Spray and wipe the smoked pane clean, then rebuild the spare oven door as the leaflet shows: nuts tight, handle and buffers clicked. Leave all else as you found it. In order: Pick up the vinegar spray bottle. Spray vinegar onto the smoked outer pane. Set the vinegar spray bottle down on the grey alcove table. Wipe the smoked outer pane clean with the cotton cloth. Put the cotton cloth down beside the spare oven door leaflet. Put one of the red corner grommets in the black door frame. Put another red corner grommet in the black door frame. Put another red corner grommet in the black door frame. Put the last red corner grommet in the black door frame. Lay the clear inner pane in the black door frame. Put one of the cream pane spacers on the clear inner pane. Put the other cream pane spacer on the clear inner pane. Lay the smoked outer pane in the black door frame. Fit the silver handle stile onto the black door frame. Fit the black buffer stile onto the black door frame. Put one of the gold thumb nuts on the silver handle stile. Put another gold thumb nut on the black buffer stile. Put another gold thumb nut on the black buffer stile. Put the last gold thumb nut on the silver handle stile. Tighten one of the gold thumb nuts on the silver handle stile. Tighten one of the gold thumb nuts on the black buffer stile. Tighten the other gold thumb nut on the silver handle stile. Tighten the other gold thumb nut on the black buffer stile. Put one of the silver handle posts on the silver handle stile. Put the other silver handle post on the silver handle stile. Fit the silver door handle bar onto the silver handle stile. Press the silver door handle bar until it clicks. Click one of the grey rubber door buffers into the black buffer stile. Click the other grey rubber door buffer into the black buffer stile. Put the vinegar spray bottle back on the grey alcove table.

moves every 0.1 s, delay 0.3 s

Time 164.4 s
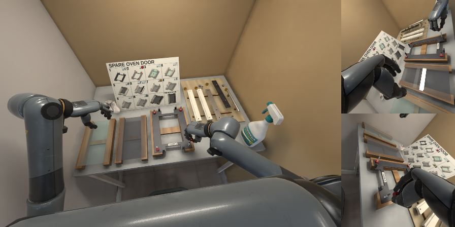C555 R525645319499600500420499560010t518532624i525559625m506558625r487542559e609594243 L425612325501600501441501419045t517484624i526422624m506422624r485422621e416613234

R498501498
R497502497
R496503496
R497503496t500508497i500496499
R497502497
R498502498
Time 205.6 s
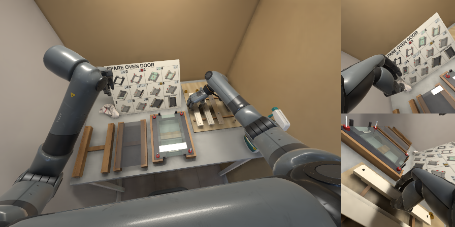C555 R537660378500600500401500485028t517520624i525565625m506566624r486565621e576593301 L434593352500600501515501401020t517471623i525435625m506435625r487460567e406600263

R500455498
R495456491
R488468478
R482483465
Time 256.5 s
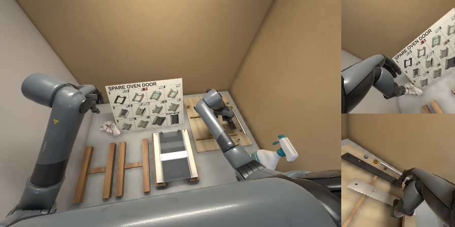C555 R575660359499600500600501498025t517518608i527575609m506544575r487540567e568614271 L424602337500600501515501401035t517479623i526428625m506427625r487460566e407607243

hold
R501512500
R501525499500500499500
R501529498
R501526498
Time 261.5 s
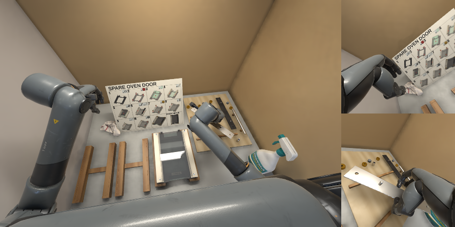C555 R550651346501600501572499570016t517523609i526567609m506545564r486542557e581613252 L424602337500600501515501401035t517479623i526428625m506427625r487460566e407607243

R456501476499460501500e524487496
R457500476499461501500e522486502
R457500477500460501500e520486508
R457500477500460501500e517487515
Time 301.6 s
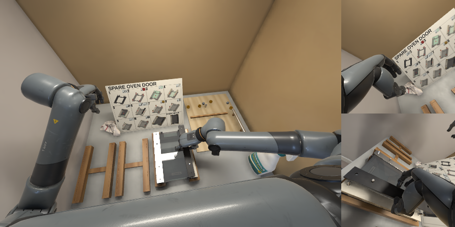C555 R518660312500600500400500501016t517524608i526567609m506545564r486543557e615571281 L424602337500600501515501401035t517479623i526428625m506427625r487460566e407607243

R509505500497501498500
R505503500
hold
hold
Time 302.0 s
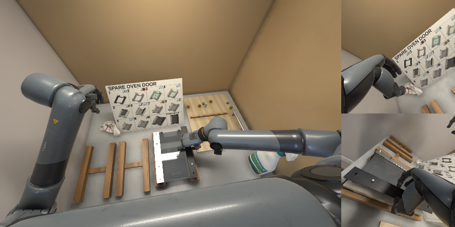C555 R523662311502600495400502503016t517524608i526567609m506545564r486543557e615569281 L424602337500600501515501401035t517479623i526428625m506427625r487460566e407607243

R500501499
R501502499500499500500
R501502500
R500502500
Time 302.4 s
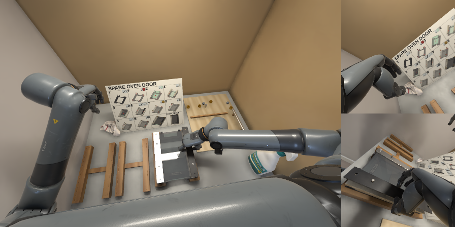C555 R523663311503600495400503503016t517524608i526567609m506545564r486543557e615569281 L424602337500600501515501401035t517479623i526428625m506427625r487460566e407607243

R499503500
R499503499
R500503499
R501502500
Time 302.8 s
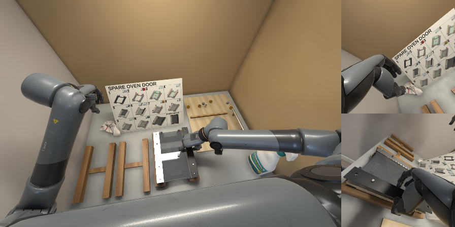C555 R523664311503600495400503502016t517524608i526567609m506545564r486543557e615570281 L424602337500600501515501401035t517479623i526428625m506427625r487460566e407607243

R501501500
hold
R500500500
hold
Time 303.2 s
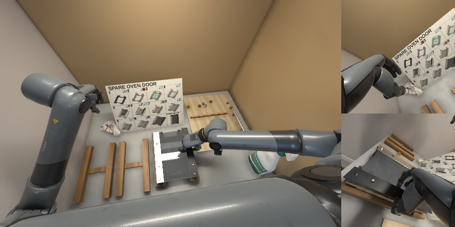C555 R523665311503600495400503502016t517524608i526567609m506545564r486543557e615571281 L424602337500600501515501401035t517479623i526428625m506427625r487460566e407607243

hold
R500502500
R500505500
R500507500
R500507500
hold
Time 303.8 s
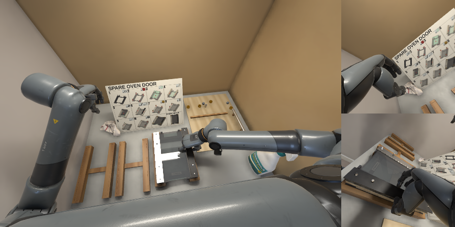C555 R523666311503600495400503502016t517524608i526567609m506545564r486543557e614571281 L424602337500600501515501401035t517479623i526428625m506427625r487460566e407607243

hold
hold
R500500500t502505498i500495498
Rt501502499i500498499
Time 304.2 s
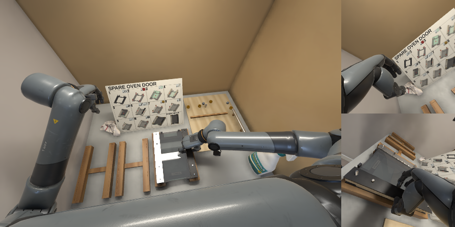C555 R523668311503600495400503502016t517524608i526567609m506545564r486543557e614573281 L424602337500600501515501401035t517479623i526428625m506427625r487460566e407607243

Rt500499500i500501500
Rt500498500i500501500
Rt500497500i500502500
Rt500497500i500503500
Rt500494500i501507500m500499502r500499501
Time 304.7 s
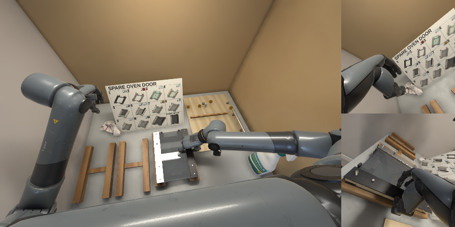C555 R523668311503600495400503502017t517523608i526568609m506545564r486543557e614573281 L424602337500600501515501401035t517479623i526428625m506427625r487460566e407607243

Rt500496500m500499505r500499505
Rm500498507r500497507
Rm500499507r500498507
Rm500500506r500499505
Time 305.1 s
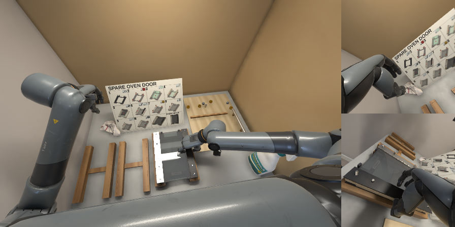C555 R523668311503600495400503502025t517517608i526574610m506544566r487542558e614573281 L424602337500600501515501401035t517479623i526428625m506427625r487460566e407607243

hold
R500498500
R500489500m500500501r500500501
R500477500
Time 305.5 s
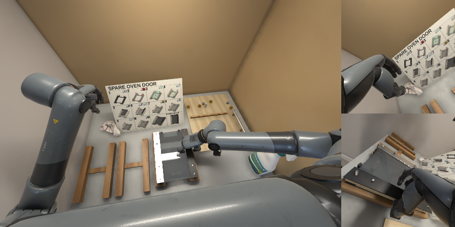C555 R523668311503600495400503502026t517517608i527575610m506544574r487540566e614573281 L424602337500600501515501401035t517479623i526428625m506427625r487460566e407607244

R500462500500501500500
R503454505500503500500
R514468524500513500500
R526489543500524500500
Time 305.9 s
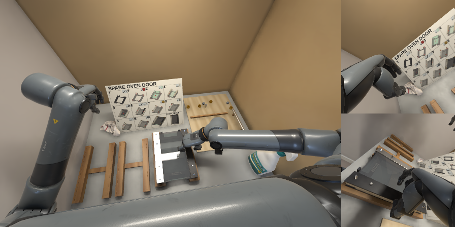C555 R523658311503600495400503503026t517517608i527575610m506544575r487540567e616567280 L424602337500600501515501401035t517479623i526428625m506427625r487460566e407607243

R532500553501529500500
R533501555502530500500
R533501554501530500500
R533501554501530500500
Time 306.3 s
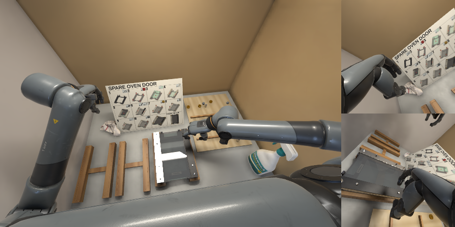C555 R533650328501600495406503533026t517517608i527575610m506544575r487540567e620559278 L424602337500600501515501401035t517479623i526428625m506427625r487460566e407607244

R532501554502531499500
R533502555502531499500
R533502555502530499500
R533501555502531499500
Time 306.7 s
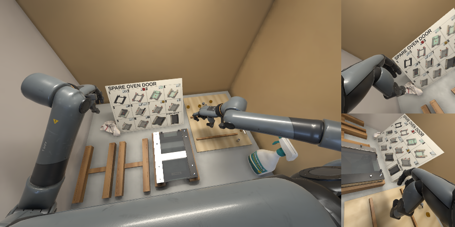C555 R547650352500600496430503571026t517517608i527575610m506544575r487540567e619564277 L424602337500600501515501401035t517479623i526428625m506427625r487460566e407607244

R533501555502531499500
R532503553502530499500
R529508550502528499500
R526514544502526499500
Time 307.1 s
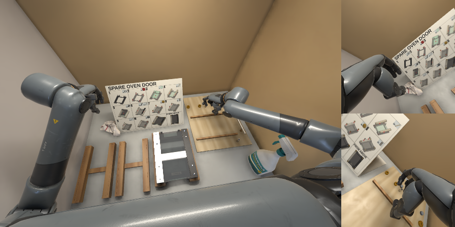C555 R561651376499600497469502595026t517517608i527575610m506544575r487540567e613574280 L424602337500600501515501401035t517479623i526428625m506427625r487460566e407607243

R519517532502519498500
R512517520501512498500
R505510510501506499500e489504508
hold
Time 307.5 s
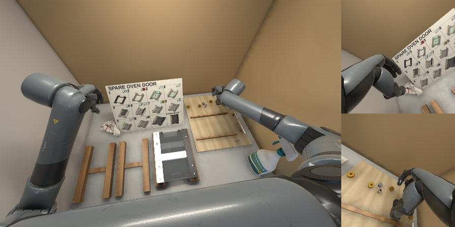C555 R572656395499600499506501600026t517517608i527575610m506544575r487540567e602584288 L424602337500600501515501401035t517479623i526428625m506427625r487460566e407607243

R500500500
hold
hold
hold
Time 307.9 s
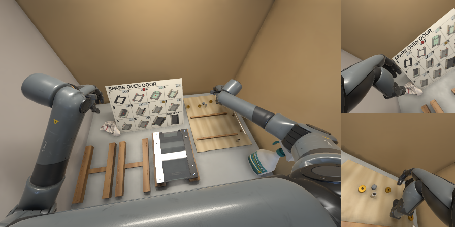C555 R574659398500600500511500599026t517517608i527575610m506544575r487540567e599585291 L424602337500600501515501401035t517479623i526428625m506427625r487460566e407607243

hold
R499501499
hold
hold
hold
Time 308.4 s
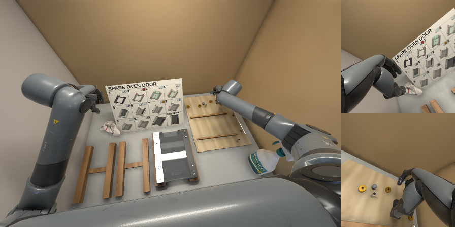C555 R573659398500600500511500599026t517517608i527575610m506544575r487540567e599585290 L424602337500600501515501401035t517479623i526428625m506427625r487460566e407607243

R500497500 L500497500
R500490500e500491500 L500491500e500491500
R500483500e499483500 L500483500e500482499
R500479500e499479501 L500479499e500478499
R500480499e499480501 L500481499e500480499
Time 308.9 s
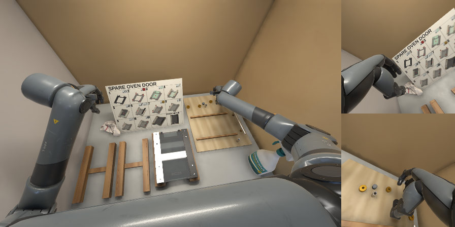C555 R573658397500600500511500599026t517517608i527575610m506544575r487540567e600584290 L424601337500600501515501401035t517479623i526428625m506427625r487460566e407606244

R500486500e499485500 L500487500e500485499
R500495500 L500495500
hold
hold
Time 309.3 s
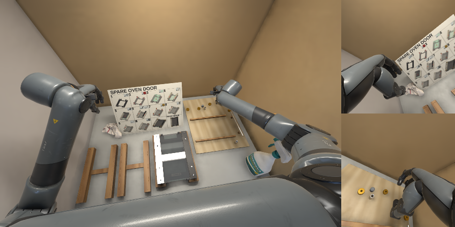C555 R573659398500600500511500599026t517517608i527575610m506544575r487540567e599585291 L424602337500600501515501401035t517479623i526428625m506427625r487460566e407607244

hold
hold
B502500500
B511500500
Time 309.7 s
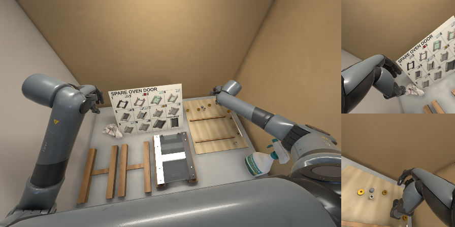C555 R573659397500600500511500599026t517517608i527575610m506544575r487540567e599586290 L424602337500600501515501401035t517479623i526428625m506427625r487460566e407607243

B523500500
B527500500
B520500500
hold
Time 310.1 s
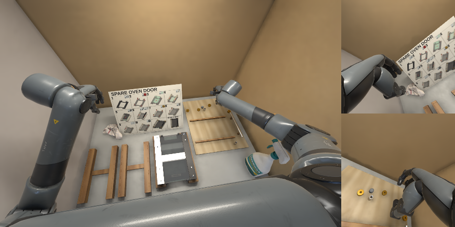C554 R573658398500600501511499599026t517517608i527575610m506544575r487540567e599586294 L424601338500600501515501401035t517479623i526428625m506427625r487460566e406607247

hold
hold
hold
hold
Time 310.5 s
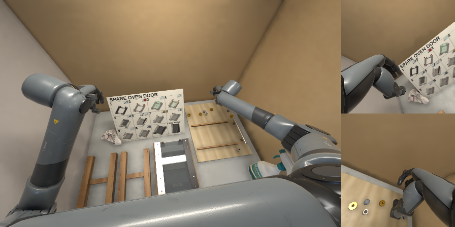C555 R573660396500600499511501599026t517517608i527575610m506544575r487540567e600585287 L424603336500600500515499401035t517479623i526428625m506427625r487460566e407607239

hold
hold
hold
hold
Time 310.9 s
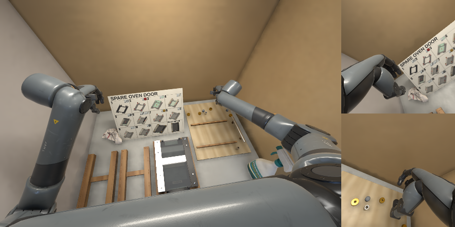C555 R573659398500600501511499599026t517517608i527575610m506544575r487540567e599586292 L424602337500600501515501401035t517479623i526428625m506427625r487460566e407607244

R500488497
R500481500
R500487502
hold
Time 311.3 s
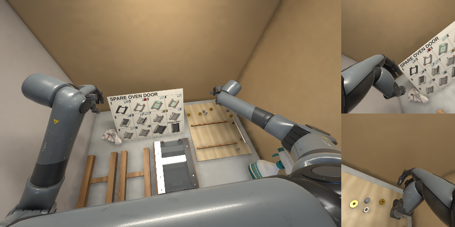C555 R573658398500600500511500599026t517517608i527575610m506544575r487540567e600585291 L424602337500600501515501401035t517479623i526428625m506427625r487460566e407607244

hold
R500499499
hold
hold
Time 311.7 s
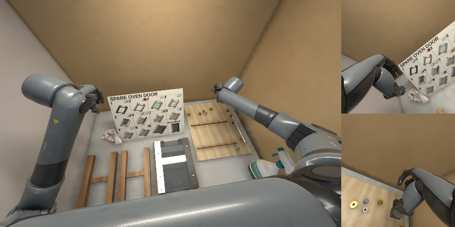C555 R573654397500600500511500599026t517517608i527575610m506544575r487540567e601584290 L424602337500600501515501401035t517479623i526428625m506427625r487460566e407607243

Re497505498
Re491516494
Re486524491
Re482525491
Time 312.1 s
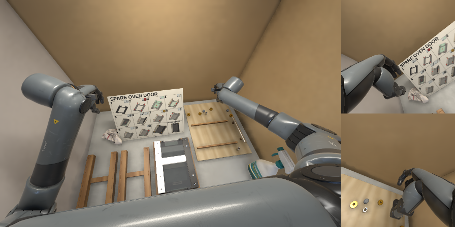C555 R573654398500600500511500599026t517517608i527575610m506544575r487540567e601585290 L424602337500600501515501401035t517479623i526428625m506427625r487460566e407607243

Re479524492
Re477523493
R499501500e475522494
R500501500e473520495
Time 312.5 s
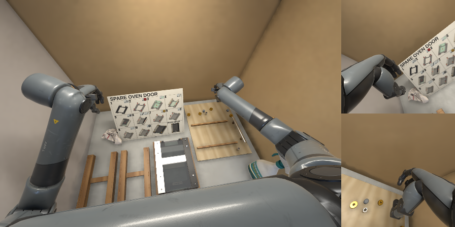C555 R573654398499600500511500599026t517517608i527575610m506544575r487540567e593595286 L424602337500600501515501401035t517479623i526428625m506427625r487460566e407607243

R500501499e472517497
Re481510498
hold
hold
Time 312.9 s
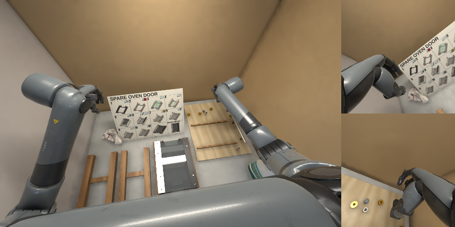C555 R573654398499600500511500599026t517517608i527575610m506544575r487540567e582603284 L424602337500600501515501401035t517479623i526428625m506427625r487460566e407607243

hold
R500503500 L500503500
R500510500e499509501 L500510500e500509500
R500517500e500518501 L500518500e500518500
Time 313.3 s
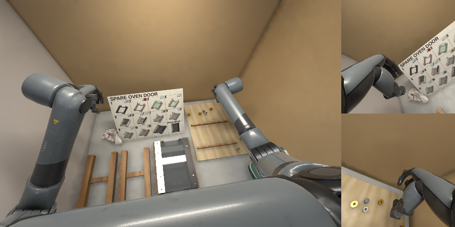C555 R573654397500600500511500599026t517517608i527575610m506544575r487540567e580604284 L424602337500600501515501401035t517479623i526428625m506427625r487460566e407607243

R500522500e500522500 L500522500e500522500
R500522501e500521500 L500522500e500521499
R500519500e500520500 L500519500e500520501
R500511500e501516500 L500511500e500515503
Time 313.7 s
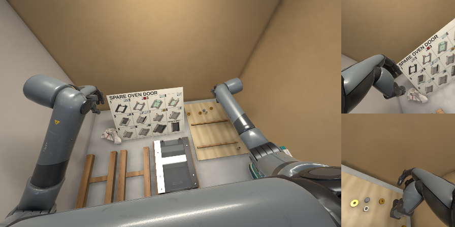C555 R573654398500600500511500599026t517517608i527575610m506544575r487540567e580606284 L424603337500600501515501401035t517479623i526428625m506427625r487460566e407609243

R500504499
hold
hold
hold
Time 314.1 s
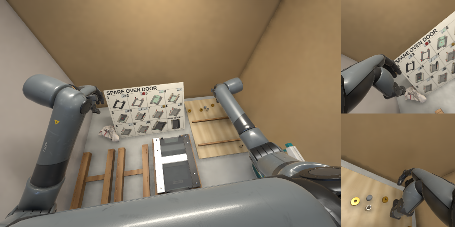C555 R573654397500600500511500599026t517517608i527575610m506544575r487540567e580604284 L424602337500600501515501401035t517479623i526428625m506427625r487460566e407607243

hold
Ri500501501m500500501
Rt500497506i500506508m500501510
Rt500487513i501518514m500510530
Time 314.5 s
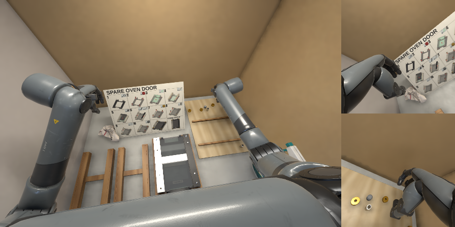C555 R573654397500600500511500599026t517517608i527575610m506544575r487540567e580604284 L424602337500600501515501401035t517479623i526428625m506427625r487460566e407607243

Rt500476514i502523513m500538545
Rt500474508i502522505m500553539
Rm500551519
Ri501506499m500531503
Rm500514499
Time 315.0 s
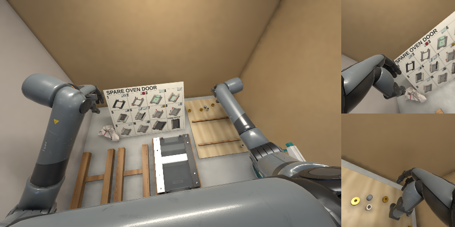C555 R573654397500600500511500599065t517499623i528597625m506564615r487540567e580604284 L424602337500600501515501401035t517479623i526428625m506427625r487460566e407607243

hold
Rm500502500
hold
R500502500t500509502i499492502m500497500
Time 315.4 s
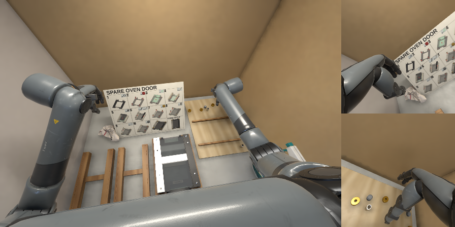C555 R573654397500600500511500599096t517488622i529606623m506606625r487540567e580604284 L424602337500600501515501401035t517479623i526428625m506427625r487460566e407607243

R500511501499500500500t500515502i499487502m500491500
R499517502t500517501i499485501m500488500
R499512501t500512500i499489500m500488500
Rt500511500i499491500m500488500
